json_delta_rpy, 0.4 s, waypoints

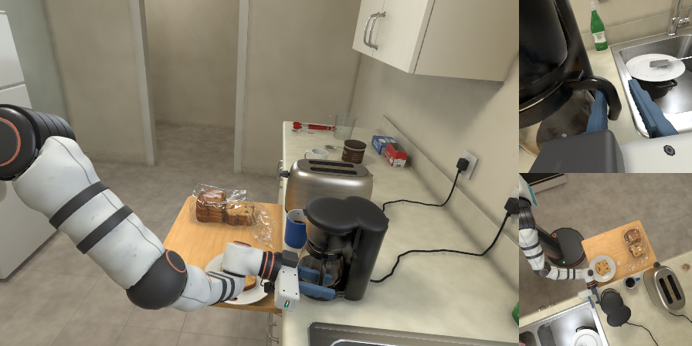R 221 -666 135, -2 -98 -19, -100 0 9, 36. Camera -311 -512 667, 89 3 -45, 7 -100 7

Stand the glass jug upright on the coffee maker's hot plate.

{"arm": {"position": {"x": 4.7, "y": 59.9, "z": 7.5}, "rotation": {"roll": -0.3, "pitch": 0.2, "yaw": 0.0}}}
